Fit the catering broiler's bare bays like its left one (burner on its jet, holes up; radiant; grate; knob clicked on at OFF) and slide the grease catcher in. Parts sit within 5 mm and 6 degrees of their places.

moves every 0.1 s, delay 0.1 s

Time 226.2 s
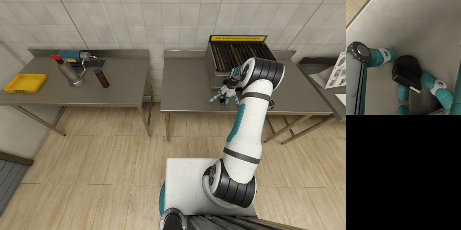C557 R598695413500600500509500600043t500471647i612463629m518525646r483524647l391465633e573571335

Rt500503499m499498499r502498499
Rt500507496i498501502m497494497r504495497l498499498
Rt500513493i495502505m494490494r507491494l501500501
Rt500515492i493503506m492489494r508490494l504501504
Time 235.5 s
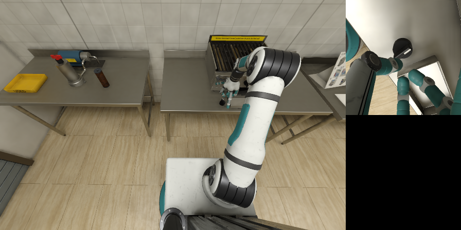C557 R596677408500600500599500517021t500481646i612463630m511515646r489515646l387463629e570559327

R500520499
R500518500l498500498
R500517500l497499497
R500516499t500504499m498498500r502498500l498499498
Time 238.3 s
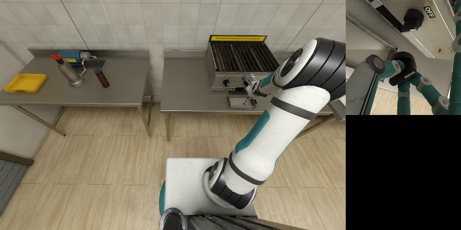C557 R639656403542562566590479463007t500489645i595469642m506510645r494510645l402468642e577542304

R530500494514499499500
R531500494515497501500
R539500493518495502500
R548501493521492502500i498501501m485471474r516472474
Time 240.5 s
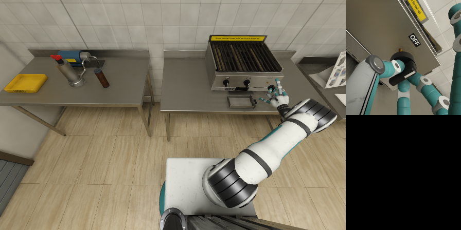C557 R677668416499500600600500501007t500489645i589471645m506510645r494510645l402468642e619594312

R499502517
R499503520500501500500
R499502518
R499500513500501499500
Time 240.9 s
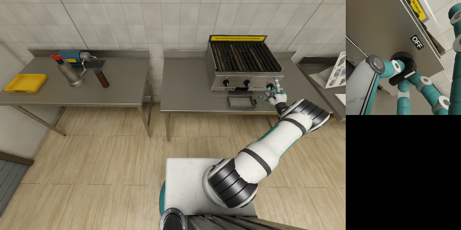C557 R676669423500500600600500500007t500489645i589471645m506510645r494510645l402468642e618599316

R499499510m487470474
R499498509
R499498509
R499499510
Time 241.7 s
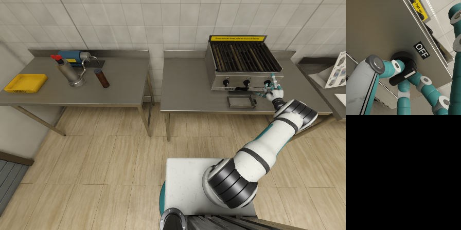C557 R677669431501500600600500499007t500489645i589471645m506509645r494510645l402468642e617604319

R500498521
R500498521
hold
hold
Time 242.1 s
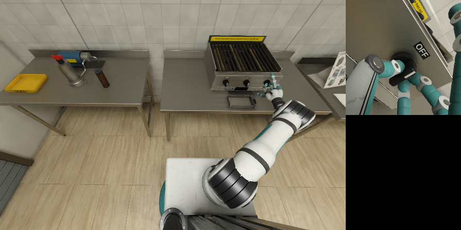C557 R677669433501500600600500499007t500489644i589471645m506509645r494510645l402468642e617605321

R500498514
R500498507
R500498501
R499498497
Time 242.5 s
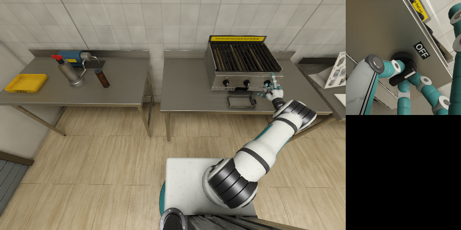C557 R677669431501500600600500499007t500489644i589471645m506509645r494510645l402468642e617603319

R499498497
hold
hold
R499499499t500519487m490485489r510485489l499500499
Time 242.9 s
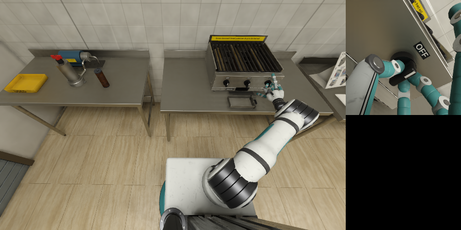C557 R677669430501500600600500499007t500489644i589471645m506510645r494510645l402468642e616602318

R499499500t500500499m500499500r500499500l499500500
Rt500499500m500501500r500501500
R499498498l499499499
R499498493t500501499m500500499r500500499
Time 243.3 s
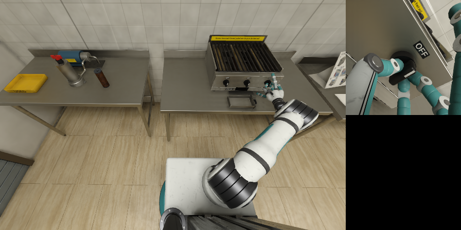C557 R677669430502500600600500498011t500486645i589471645m507511646r493511646l403469642e616602318

R499497486t500500499m500500499r500500499l501500501
R499495479t500496499i502500499m502503499r498503499l499500500
R499494476t500493500i512496494m505506500r495505500l492498494
R499495477t500494501i513496492m505506501r495505501l489497492
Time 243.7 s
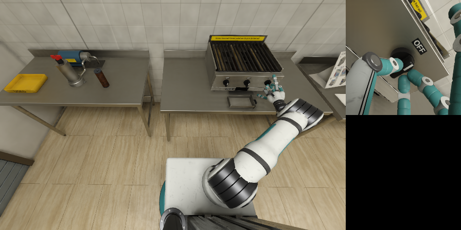C557 R677668423502500600600500498015t500484645i591471644m508513645r492513645l402468641e618597315

R499496481t500496502i515495490l492497493
R499497489i511496492l494498495
Ri510497492r499501501l491497492
Ri506498495m501500501
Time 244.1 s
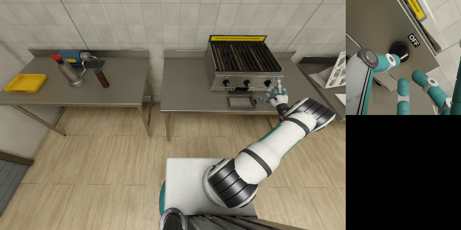C557 R677667417502500600600500498027t500478646i608465634m512518646r488517646l396467637e618594313

R499499499l492497493
Ri502499498l494498495
hold
Rt500496501i499500501m502503501r498503501l499500499
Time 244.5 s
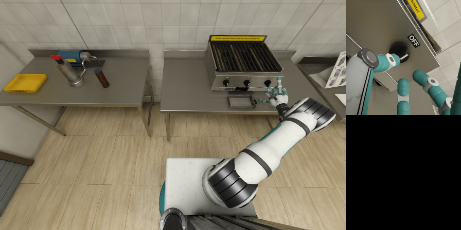C557 R677667417502500600600500498028t500478647i612463630m513518647r487518647l389464631e618594313

Rt500480506i493502505m511516505r489516505l506502505
Rt500456506i484505511m526535505r474535505l516505511
Rt500443500i478507514m534547500r466547500l522507513
Rt500455495i481506511m529540495r471540495l518506509
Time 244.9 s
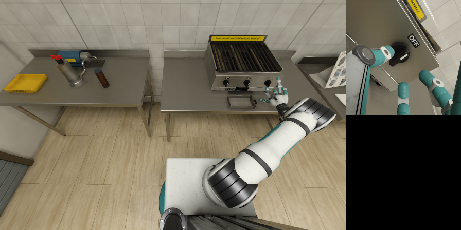C557 R677667417502500600600500498086t500447654i601467638m529540653r471540653l401468640e618594313

Rt500473493
hold
hold
hold
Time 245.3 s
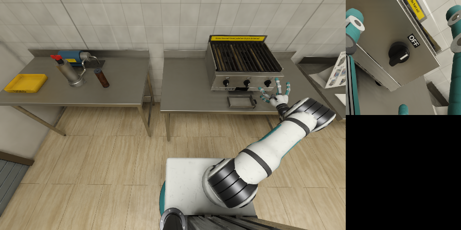C557 R677667417502500600600500498158t500410647i586472647m552572647r448572647l415472646e618594313

hold
R497499499496504489500t500509500i496501500m498498500r502498500l504501500
R495499498491508479500t500513500i493503500m496495500r504495500l507502500
R493499498488508475500t500512500i491503500m495492500r505492500l509503500
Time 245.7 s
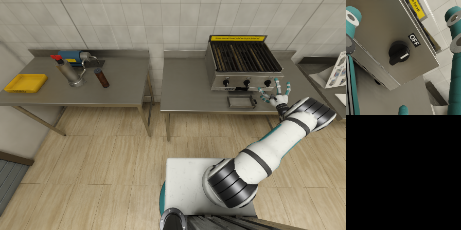C557 R676668417506504600599489494158t500415647i583473647m551571647r449571647l417473647e616589313

R493500498487507474500t500508500i491503500m494492500r506492500l510503500
R494500499485507474500t500506500i490503499m494492499r506492499l510503500
R494499499484506475500t500504500i490503499m494492499r506492499l510503500
R494499498483504475500t500504500i490503500m494492500r506492500l510503500
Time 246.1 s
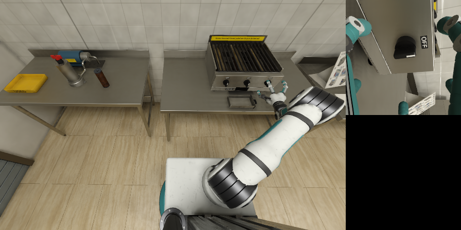C557 R674669417521518596586450490132t500427647i571477647m543560647r456560647l430477647e610578314

R493500498482503476500t500505500i490503500m494492500r506491500l511504500
R494499499480502476500t500506500i490504500m494491500r506491500l511504500
R494499499479500477500t500507500i489504500m493491500r507490500l511504500
R494499499479498478500t500508500i489504500m493491500r507491500l511503500
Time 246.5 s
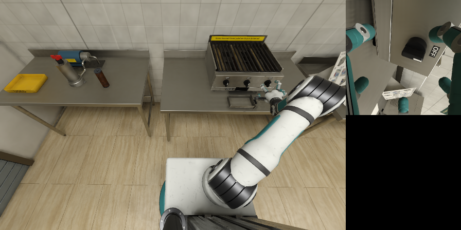C557 R672669416534533588561421506111t500433647i559481647m536550647r464550647l442481647e603569315

R494500499478497479500t500508500i489503500m493490500r507491500l511503500
R494500499477497479500t500509500i489503500m493490500r507491500l511504500
R495500499477496480500t500508500i489504500m493490500r507490500l511504500
R495499499479495483500t500509500i489504500m493490500r507490500l511504500
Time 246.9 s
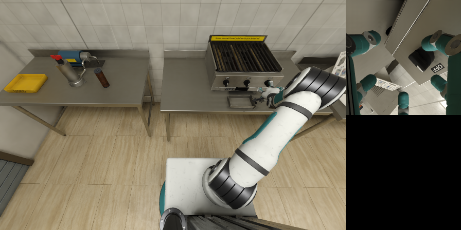C557 R670670415544548576532413537086t500443647i546485647m528539647r472539647l455485647e597564317

R496498499481495485500t500510500i489504500m494491500r507491500l507502500
R496499499482495490500t500511500i495501500m497496500r503496500l505502500
R494501499482496500500t500511500i496501500m498496500r502496500l504501500
R492501498482498507500t500511500r501498500
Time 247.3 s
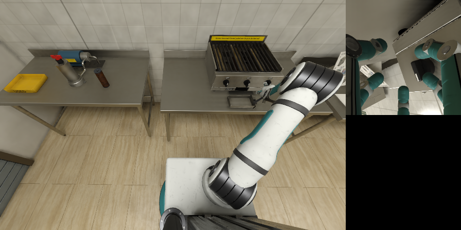C557 R669671415548560564513423562063t500456647i535488647m522530647r478530647l464489647e593562318

R492501498483499511500t500507498i487504496m492489496r508489496l512504496
R492501498483498512500t500501500i499500500m499499500r501499500l501500500
R492501498483493509500t500502500
R493501498483487505500t500501501i505499502
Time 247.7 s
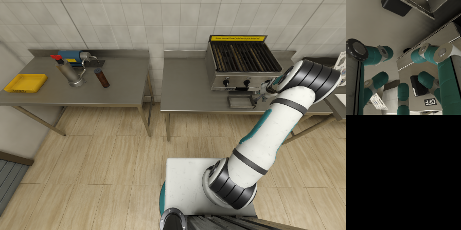C557 R665673414535581547520445581050t500463646i530490645m518525646r482525646l470490646e593563319

R494501498484481500500
R496501499485476497500i501500500
R496500499486473497500
R496501498487472497500
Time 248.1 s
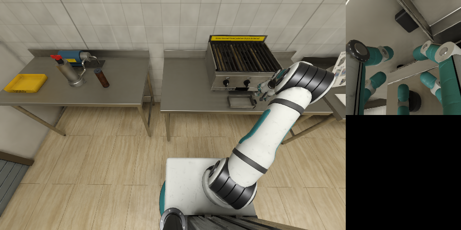C557 R663674413524591535492466594053t500465647i533489647m520528647r480528647l467489647e594567321

R497500498488472497500
R496500499488472498500
R496500499489471499500
R496501499490471500500
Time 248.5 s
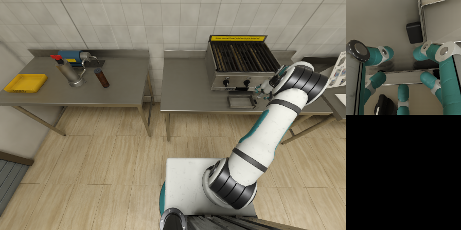C557 R661675413514596525451484586053t500465647i533489647m520528647r480528647l467489647e596572324

R496501499490471501500
R496501499491471501500
R496500499492471502500
R496500498493470503500
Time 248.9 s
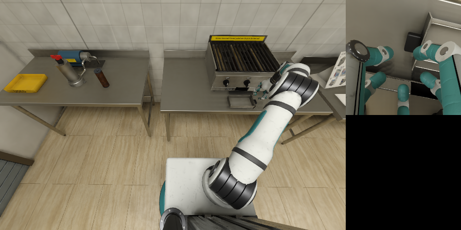C557 R659676412503599515419494558053t500465647i533489647m520528647r480528647l467489647e599580327

R496501498494470504500
R496501499495471504500
R496501499495471504500
R496500499496475504500
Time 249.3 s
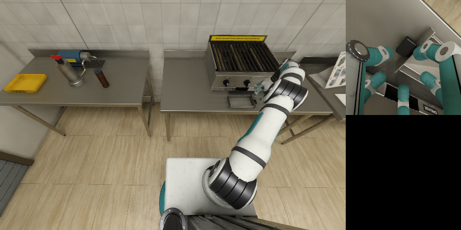C557 R657676411493600505402492517053t500465647i533489647m520528647r480528647l467489647e601592330

R497500499498487503500
hold
R499498498500500500500
hold
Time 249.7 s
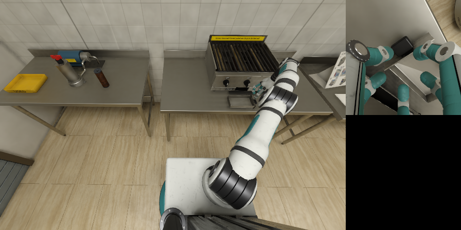C557 R656677411489599500401489500053t500465647i533489647m520528647r480528647l467489647e602597331

R499502499
R498511498
R498518497
R499519497
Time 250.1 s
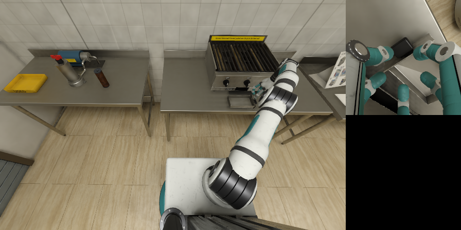C557 R656680411489599500401489500053t500465647i533489647m520528647r480528647l467489647e602598331

R499518498
R499517499
R499515499
R499514499
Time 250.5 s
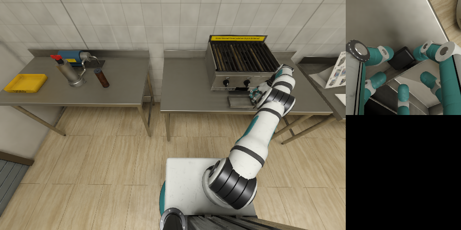C557 R656689410489599500401489500053t500465647i533489647m520528647r480528647l467489647e602603332

R499511499t500503500i497501500m498498500r502498500l503501500
R499506499t500507500i494502500m496495500r504495500l506502500
R499502499t500510500i491503500m494492500r506492500l509503500
Rt500511500i490503500m493491500r506491500l511504500
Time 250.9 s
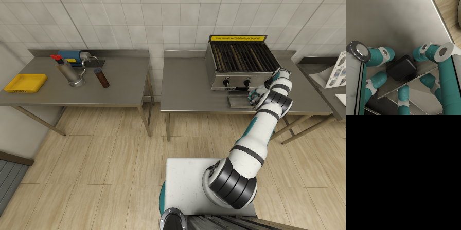C557 R656693410489599500401489500045t500469647i530490647m518525647r482525647l470490647e603605332

Rt500511500i489503500m493490500r507490500l511504500
Rt500507498i494502497m496495497r504495497l506502497
Rt500519488i472509482m484477482r516477482l528509482
Rt500531476i457514463m475463463r525464463l543514462
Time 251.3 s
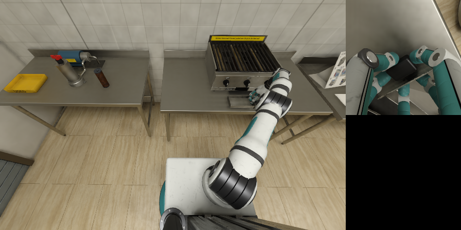C557 R656693410489599500401489500033t500476648i526492648m514521648r486521648l474492648e603605332

Rt500537470i452515453m474459454r526459454l549515452
Rt500535472i452514455m479459458r521460459l548513454
Rm481460460r518460461l548512455
Rm482459461r517460462
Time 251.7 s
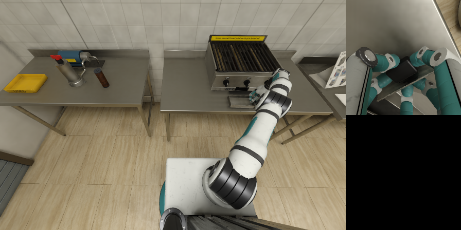C557 R656694410490599500401490500027t500478645i525494646m507520644r493520644l476494646e602605332

Rm483459461
hold
R498497498m484459461r516459462l548514454
hold
R499497499i452514455m485459462r515459463
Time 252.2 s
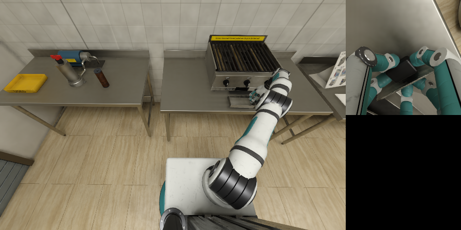C557 R656693410490599500401490500026t500477645i525493646m507519644r493519644l476493646e602604332

hold
Rt500536472i452514454m486459462r514459463
R498488497m486458463r513459464l548514453
R497475495
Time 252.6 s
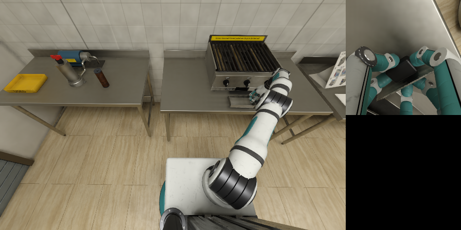C557 R656693410490599500401490500026t500477645i525493646m507519644r493519644l476493646e602602332

R493470488500505500500m487458464r512458465
R488476480500511500500
R485480475500514500500m489458464r511458465
R482486469499517500500
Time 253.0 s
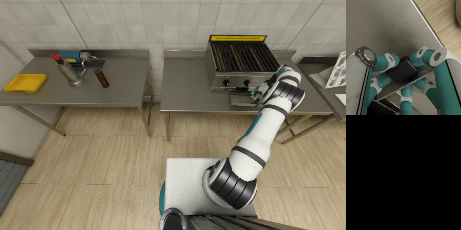C557 R653683404491600501401491511026t500477645i525493646m507519644r493519644l476493646e599581327

R478491463499520501500i452514453m490458464r510458465l548515452
R476493459500522501500
R473492455499525500500m491457465r509458466
R471492451499527500500
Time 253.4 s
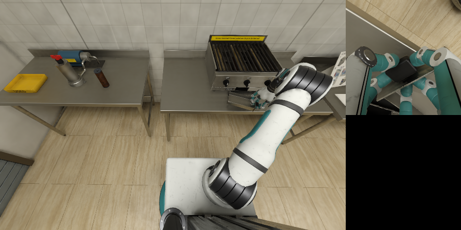C557 R644679388492600504409491541026t500477646i525493646m508519644r492519644l476494646e593560316

R474492453499529500500m492457466r508458467
R480491460499531501500
R491491472499533501500t500537471i452515452m492457466r506457467l548513451
R500492483499534500500
